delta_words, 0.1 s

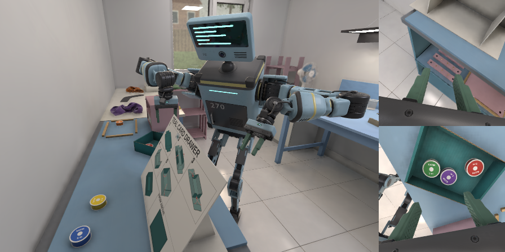R -114 328 882, -2 99 13, -98 0 -18, 74. L 236 365 639, -53 70 -47, -67 0 74, 40. Base. Camera 509, 0 38 92, 100 -1 0

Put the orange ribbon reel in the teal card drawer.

R left 30 up 34 away 21 tipaway 4 cw 4 open 5 L away 1 B500500500
